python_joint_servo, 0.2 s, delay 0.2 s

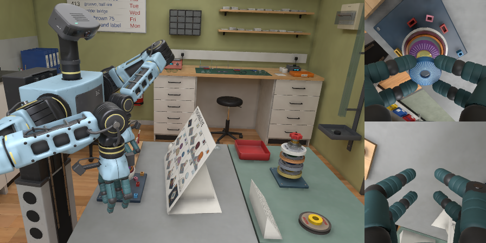R joints 117 91 -103 131 99 -101 -89, 340 -338 199, 0 0 -100, -64 77 0, 24, tips 19 -20 132, 19 20 131, -19 20 131, -19 -20 131. L joints 123 11 -109 134 -72 60 87, 229 4 130, 0 1 -100, 90 -44 0, 18, tips 19 17 108, 19 -17 108, -19 -18 108, -19 17 108. Torso joints 727. Base. Camera 596 -903 638, -15 93 -34, 98 17 3
right.servo_j([2.049, 1.588, -1.806, 2.285, 1.726, -1.757, -1.555])
right.gripper.move(0.024)
right.move_thumb(0.019, -0.020, 0.132)
right.move_index(0.019, 0.020, 0.131)
right.move_middle(-0.019, 0.020, 0.131)
right.move_ring(-0.019, -0.020, 0.131)
left.servo_j([2.148, 0.186, -1.909, 2.335, -1.263, 1.051, 1.512])
left.gripper.move(0.018)
left.move_thumb(0.019, 0.017, 0.108)
left.move_index(0.019, -0.017, 0.108)
left.move_middle(-0.019, -0.018, 0.108)
left.move_ring(-0.019, 0.017, 0.108)
torso.move(0.727)
base.move(0.000, 0.000, 0.000)

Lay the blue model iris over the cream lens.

right.servo_j([2.048, 1.588, -1.807, 2.285, 1.725, -1.756, -1.554])
right.move_index(0.019, 0.020, 0.132)
right.move_ring(-0.019, -0.021, 0.131)
left.servo_j([2.135, 0.162, -1.951, 2.341, -1.314, 1.009, 1.540])
left.gripper.move(0.015)
left.move_thumb(0.019, 0.016, 0.107)
left.move_index(0.019, -0.015, 0.108)
left.move_middle(-0.019, -0.014, 0.106)
left.move_ring(-0.019, 0.014, 0.106)
